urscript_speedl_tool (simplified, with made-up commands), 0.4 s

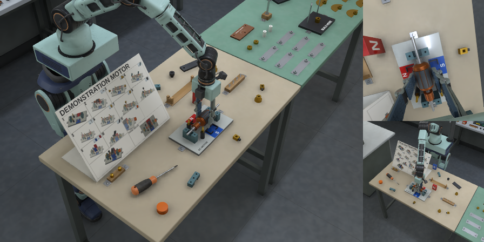R 93 1235 1268, 0 100 0, 79 0 -62, 46. Base. Camera 1301, 0 71 71, 100 0 0

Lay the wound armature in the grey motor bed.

speedl(in_tool([-0.001, 0.000, 0.019, 0.00, 0.00, 0.00]), a=5)
rq_move(187)
set_base([0.000, 0.000, 0.000])
